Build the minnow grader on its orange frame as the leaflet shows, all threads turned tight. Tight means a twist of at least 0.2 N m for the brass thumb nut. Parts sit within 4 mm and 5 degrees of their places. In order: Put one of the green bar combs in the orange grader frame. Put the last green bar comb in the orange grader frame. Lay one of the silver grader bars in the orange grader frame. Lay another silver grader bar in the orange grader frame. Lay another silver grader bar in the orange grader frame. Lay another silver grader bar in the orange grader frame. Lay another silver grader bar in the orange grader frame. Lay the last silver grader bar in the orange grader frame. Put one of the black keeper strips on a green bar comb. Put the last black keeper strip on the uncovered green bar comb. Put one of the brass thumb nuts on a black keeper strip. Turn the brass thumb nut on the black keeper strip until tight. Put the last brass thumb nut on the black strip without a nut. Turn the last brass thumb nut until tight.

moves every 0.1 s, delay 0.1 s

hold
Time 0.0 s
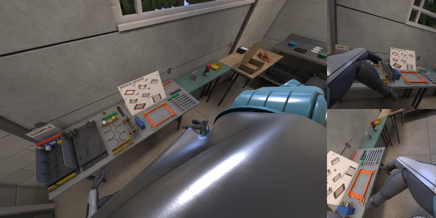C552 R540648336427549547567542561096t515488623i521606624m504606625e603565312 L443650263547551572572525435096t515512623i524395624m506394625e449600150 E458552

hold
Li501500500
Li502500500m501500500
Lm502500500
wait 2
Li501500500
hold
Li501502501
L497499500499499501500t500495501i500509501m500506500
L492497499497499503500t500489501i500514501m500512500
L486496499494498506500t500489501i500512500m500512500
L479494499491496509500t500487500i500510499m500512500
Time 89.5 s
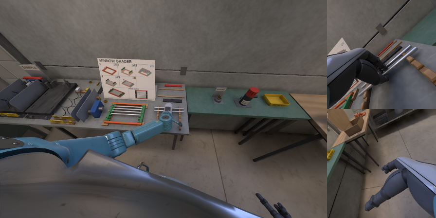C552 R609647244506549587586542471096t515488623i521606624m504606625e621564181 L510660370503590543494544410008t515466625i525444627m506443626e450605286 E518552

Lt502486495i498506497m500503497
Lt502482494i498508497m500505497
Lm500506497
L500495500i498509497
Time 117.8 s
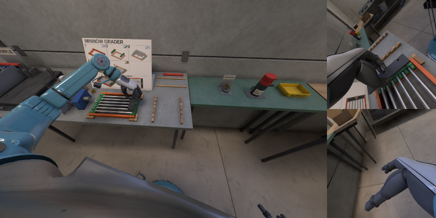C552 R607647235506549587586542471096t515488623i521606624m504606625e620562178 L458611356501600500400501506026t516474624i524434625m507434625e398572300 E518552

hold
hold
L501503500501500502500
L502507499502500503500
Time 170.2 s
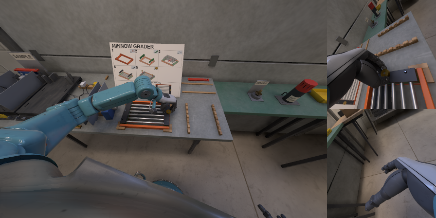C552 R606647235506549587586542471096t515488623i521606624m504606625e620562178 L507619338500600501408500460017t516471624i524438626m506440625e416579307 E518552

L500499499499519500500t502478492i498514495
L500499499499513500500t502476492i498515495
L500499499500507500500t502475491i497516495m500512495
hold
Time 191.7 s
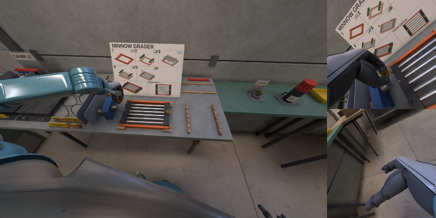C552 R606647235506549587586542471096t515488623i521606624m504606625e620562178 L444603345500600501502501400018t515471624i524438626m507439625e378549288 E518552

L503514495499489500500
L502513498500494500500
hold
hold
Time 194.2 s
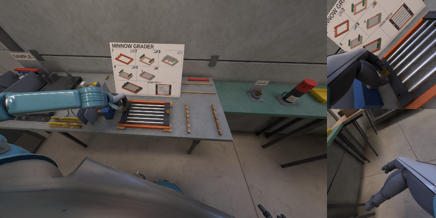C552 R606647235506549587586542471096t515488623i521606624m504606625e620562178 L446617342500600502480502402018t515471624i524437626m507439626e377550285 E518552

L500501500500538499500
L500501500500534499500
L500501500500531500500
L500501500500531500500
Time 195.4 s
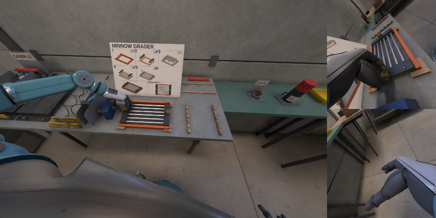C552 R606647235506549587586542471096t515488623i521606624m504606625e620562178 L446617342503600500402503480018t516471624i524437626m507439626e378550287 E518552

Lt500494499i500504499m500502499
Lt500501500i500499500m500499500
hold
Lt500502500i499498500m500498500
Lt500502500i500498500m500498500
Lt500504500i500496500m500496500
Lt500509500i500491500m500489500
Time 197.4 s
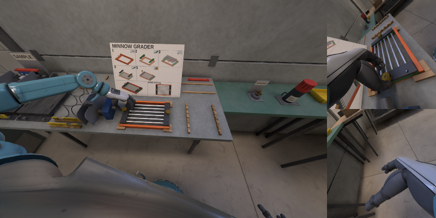C552 R607647235506549587586542471096t515488623i521606624m504606625e620562178 L449618343503600500402502480045t515484625i524424626m507424626e379551288 E518552

L505500510500497500500t500497500
L507500510500497500500
L509500508500496500500t499494499
L511500505500496500500t499492499
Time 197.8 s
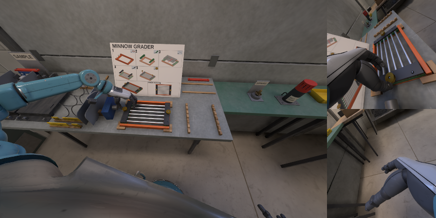C552 R607647235506549587586542471096t515488623i521606624m504606625e620562178 L451618347502600500403502476049t515488625i524424626m507424626e381553291 E518552

L512500501500496500500t501490499
L511500497500496500500t503490499
L509500493500495500500t505491499
L507500490500495500500
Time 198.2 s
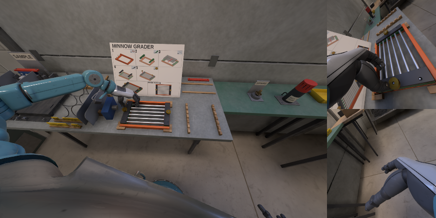C552 R607647235506549587586542471096t515488623i521606624m504606625e620562177 L455618347502600500405502470042t510481624i524424626m507424626e382554292 E518552

L503501489499495501500t508497500
L498501488499495501500t508502501
L494502490499494500500t507505502
L492502492500494500500t505509502
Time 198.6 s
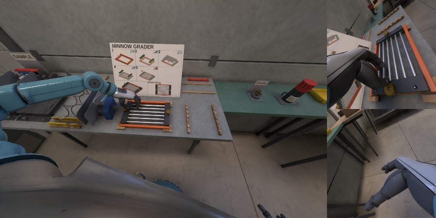C552 R606647235506549587586542471096t515488623i521606624m504606625e620562178 L456617343501600500407501463033t516472623i524424626m507424626e381553291 E518552

L489502495500494501500t502511502
L488501498500494500500t500512502
L487501502500494500500t497512501
L488501506500494501500t494511501
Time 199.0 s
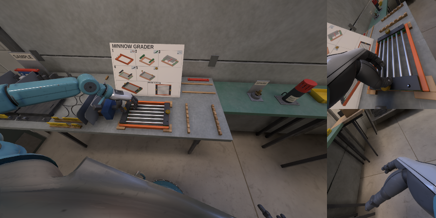C552 R606647235506549587586542471096t515488623i521606624m504606625e620562178 L452617342501600500411501455040t522478624i524424626m507424626e378550288 E518552

L490501509500494501500t492508500
L493501511500494500500t492504500
L498500511500494500500t494501500
L502500511500494501500t496498500
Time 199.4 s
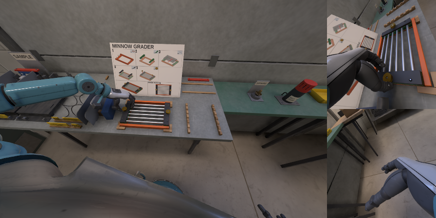C552 R607647235506549587586542471096t515488623i521606624m504606625e620562178 L449618346501600500415500447050t515488625i524424626m507424626e378549287 E518552

L505500510500493501500t498497500
L506500508500493500500t500495499
L508500505500493500500t501493499
L510500502500493500500t503491499
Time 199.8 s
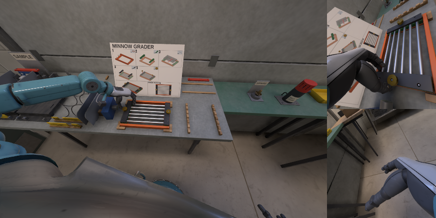C552 R607647235506549587586542471096t515488623i521606624m504606625e620562178 L451618349500600500421499439051t511490624i524424626m507424626e380551289 E518552

L511500499500493500500t505490500
L510500495500493499500t507490500
L507500491500492499500t510492500
L504500488500492500500t512495500
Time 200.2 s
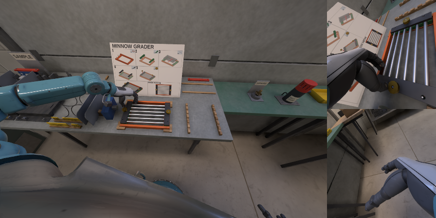C552 R607647235506549587586542471096t515488623i521606624m504606625e620562177 L454618350500600500427500431040t506479623i524424626m507424626e381553290 E518552

L501500487499492500500t513501501
L495500488499492500500t510507502
L491502491500492500500t506509502
L489502494500492500500t502512502
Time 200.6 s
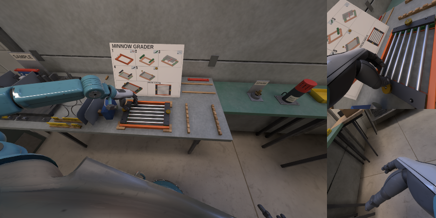C552 R606647235506549587586542471096t515488623i521606624m504606625e620562178 L453618346500600500435500424034t521472623i524424626m507424626e379552288 E518552

L488501498500492500500t498511501
L487500501500493500500t496509501
L488500505500493501500t494506500
L489501508500492501500t493504500
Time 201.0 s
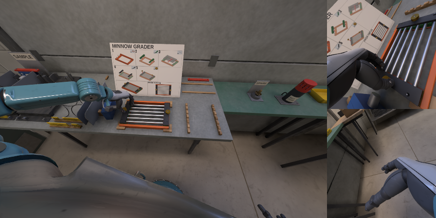C552 R606647235506549587586542471096t515488623i521606624m504606625e620562178 L449618345500600500444500417046t523485625i524424626m507424626e377549286 E518552

L492501511500492500500t491500500
L496500511500493500500t492497500
L500500511500493500500t494495500
L503500510500493500500t497494499
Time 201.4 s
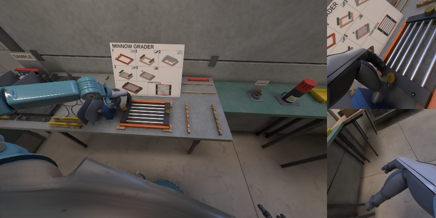C552 R607647235506549587586542471096t515488623i521606624m504606625e620562178 L446618349500600500454500411051t514490625i524424626m507424626e378550286 E518552

L506500508500493500500t499491499
L509500506500493500500t502491499
L510500502500492500500t504491500
L511499498500492500500t507492500
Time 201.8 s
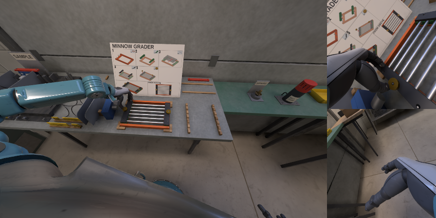C552 R607647235506549587586542471096t515488623i521606624m504606625e620562178 L448618352499600500464499407046t508484624i524424626m507424626e380553289 E518552

L510500494500493500500t509495500
L508500491500493499500t510499501
L504501489500493500500t510504501
L500501488500493500500t507507502
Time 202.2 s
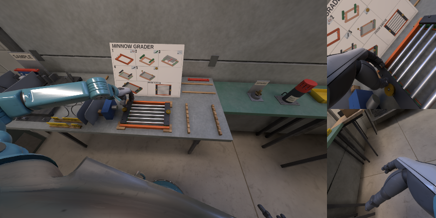C552 R606647235506549587586542471096t515488623i521606624m504606625e620562178 L451618351500600500474500403034t514472623i524424626m507424626e382556290 E518552

L496502488499493500500t505510502
L492502489499493500500t501513502
L489502492500493501500t497514502
L487501495500494501500t494512501
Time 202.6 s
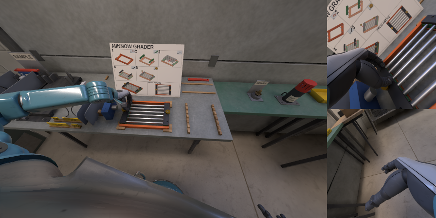C552 R606647235506549587586542471096t515488623i521606624m504606625e620562178 L449618347500600500484500401039t523478624i524424626m507424626e381556289 E518552

L487501499499494500500t493509500
L487501503500494500500t491505500
L489501506500494501500t491500499
L491501509500494501500t492496500
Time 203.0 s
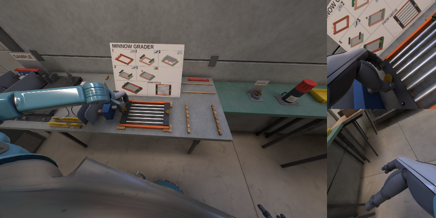C552 R607647235506549587586542471096t515488623i521606624m504606625e620562178 L445618347500600500493500400053t518491625i524424626m507424626e379554288 E518552

L496500510500495500500t494493499e503500505
L499500510500495500500t498493500
L503500509500495500500t500492500
L506500507500495500500t503493500
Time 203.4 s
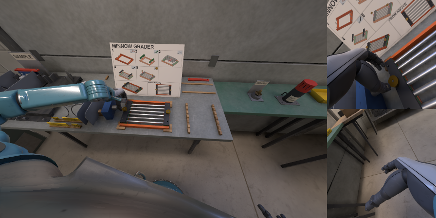C552 R607647235506549587586542471096t515488623i521606624m504606625e620562178 L443618351499600500501500400048t509487624i524424626m507424626e381555289 E518552

L508500505500495500500t505494500
L510500502500495500500t507494500
L511500498500495499500t510496500
L511500494500495499500t511499500
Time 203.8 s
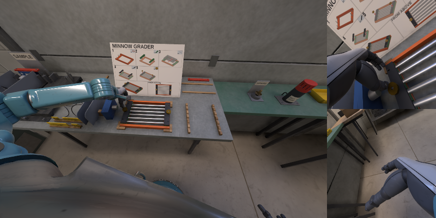C552 R607647235506549587586542471096t515488623i521606624m504606625e620562178 L445618353499600500508500400039t508478623i524424626m507424626e384558292 E518552

L509500491500495500500t510504501
L506501489500496500500t507507501
L501502488499496500500t504510502
L497502487499496500500t501512502
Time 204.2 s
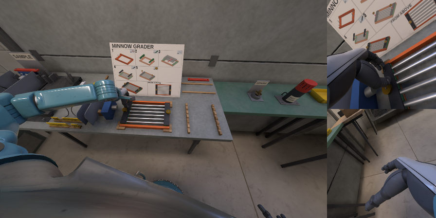C552 R606647235506549587586542471096t515488623i521606624m504606625e620562178 L448618350500600500515500401035t520474623i524424626m507424626e385561293 E518552

L494502488500497501500t497512502
L490502491500497501500t494511501
L491502494t493508500
Lt492503500
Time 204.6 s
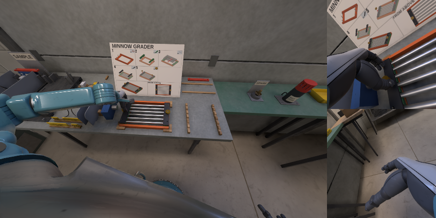C552 R606647235506549587586542471096t515488623i521606624m504606625e620562178 L446618346500600500520500402048t521487625i524424626m507424626e384560292 E518552

Lt493500500
Lt494498500
Lt496496499
L496500501t498494499
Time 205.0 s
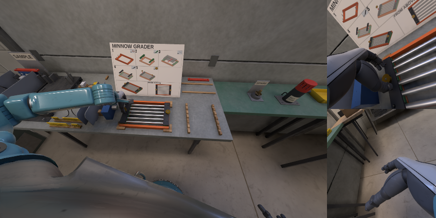C552 R606647235506549587586542471096t515488623i521606624m504606625e620562178 L445618346500600500520500402050t513489625i524424626m507424626e384560291 E518552

L493500501t500494499
L491499504t500493500
L491499506t501492500
L494500509
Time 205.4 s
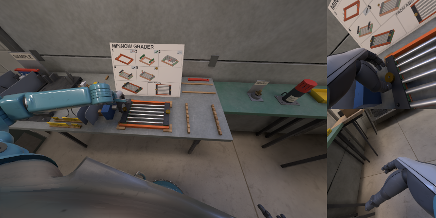C552 R607647235506549587586542471096t515488623i521606624m504606625e620562178 L442618347499600500520500402047t512486624i524424626m507424626e382558290 E518552

L497501510t502494500
L502500510t503495499
L505500510t504495499
L508500509t505496500
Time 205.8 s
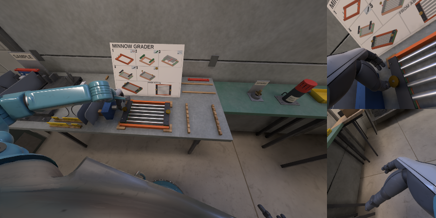C552 R607647235506549587586542471096t515488623i521606624m504606625e620562178 L441618350499600500520500402043t511481624i524424626m507424626e382558291 E518552

L510500506t506497500
L512500502t507499501
L513500498t507502501
L512500495t506505501
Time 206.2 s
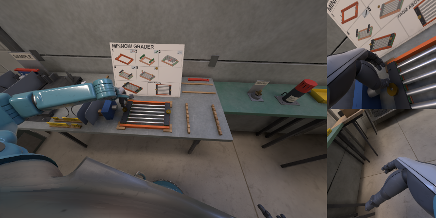C552 R607647235506549587586542471096t515488623i521606624m504606625e620562178 L445618353499600500520500402036t514475623i524424626m507424626e385560293 E518552

L509501492t504508501
L506501489t502509501
L503502487t500511501
L498502487499500500500t497512501
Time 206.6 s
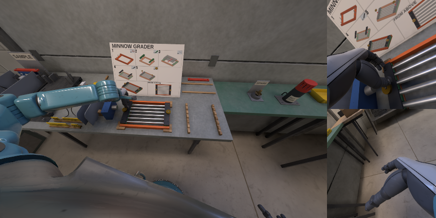C552 R606647235506549587586542471096t515488623i521606624m504606625e620562178 L448618350500600501520501402037t521475624i524424626m507424626e386562294 E518552

L494502489t494512501
L491501492t493510500
L489500495t492506500
L489500499t492502500
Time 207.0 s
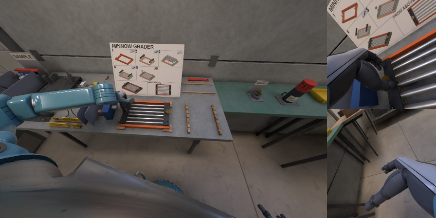C552 R606647235506549587586542471096t515488623i521606624m504606625e620562178 L446618346500600500520500402050t520488625i524424626m507424626e384561292 E518552

L490500502t494498500
L492501505t497495500
L494500508t498493499
L497500510t500493499
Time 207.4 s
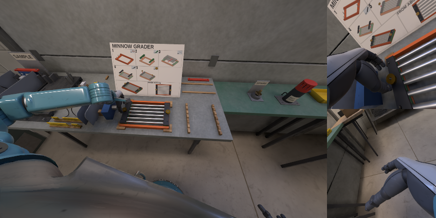C552 R607647235506549587586542471096t515488623i521606624m504606625e620562178 L442618347500600500520500402050t512489625i524424626m507424626e382558290 E518552

L500500511t502493499
L504500509t503494500
L508500508t505495500
L510500506t506495500
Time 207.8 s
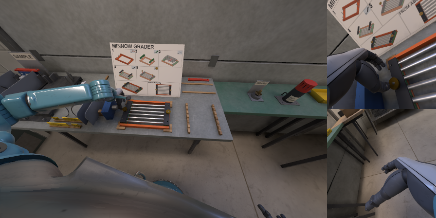C552 R607647235506549587586542471096t515488623i521606624m504606625e620562178 L442618351499600500520500402045t510484624i524424626m507424626e383559291 E518552

L512500502t508496501
L513500498t510499501
L512501495t509502501
L510501491t508506501
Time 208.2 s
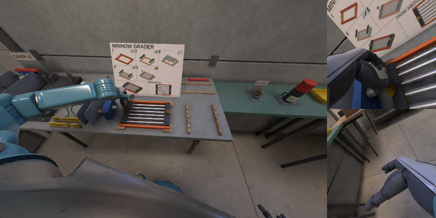C552 R607647235506549587586542471096t515488623i521606624m504606625e620562178 L446618352500600500520500402035t514474623i524424626m507424626e386561293 E518552

L507502488t506509501
L503502487t503511502
L500502486t502515502
L497502484t500519503
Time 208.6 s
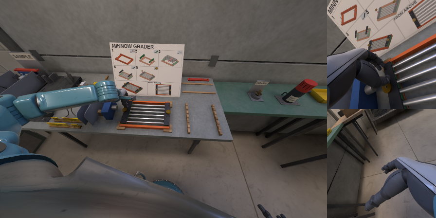C552 R607647235506549587586542471096t515488623i521606624m504606625e620562177 L447618349500600501520501402029t520468622i524424626m507424626e386562293 E518552

L494502483t497524503
L495502483t493529503
L497503483t490534503
L498503483t485538502e497495498
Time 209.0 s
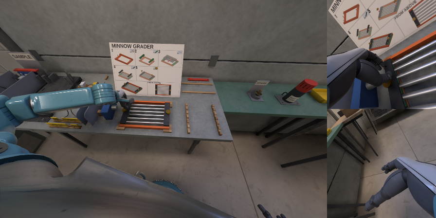C552 R606647235506549587586542471096t515488623i521606624m504606625e620562177 L446618346500600502521502402026t529465621i524424626m507424626e384560291 E518552

L498503483t482540501e498495499
L499500493t490509499
Lt499488500
Lt502482501
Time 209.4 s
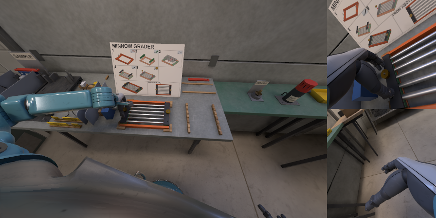C552 R607647235506549587586542471096t515488623i521606624m504606625e620562178 L446618342500600500520500402061t512500624i524424626m507424626e383559291 E518552

Lt503486501
hold
Lt501501500i500503500m500502500
Lt500497500i500506500m500506500
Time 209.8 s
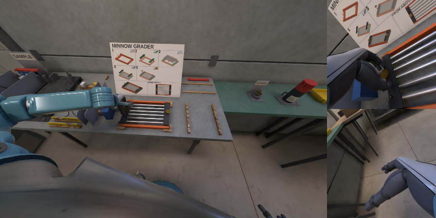C552 R606647235506549587586542471096t515488623i521606624m504606625e620562178 L446618342500600500520500402045t515484625i524424626m507424626e383559291 E518552

Lt500495500i500506500
L499500500t500495500i500507500m500506500
Lt500495500i500507500m500506500
Lt500495500i500507500m500506500
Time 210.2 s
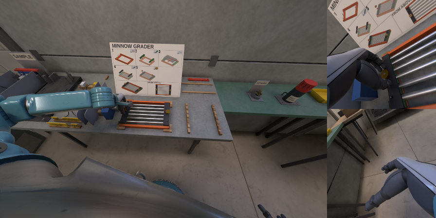C552 R606647235506549587586542471096t515488623i521606624m504606625e620562178 L446618342500600500520500402034t515480625i524431626m507430626e383559291 E518552

Lt500495500i500507500m500506500
Lt500494500i500507500m500506500
Lt500494499i500502499m500506499
Lt500494500m500506500
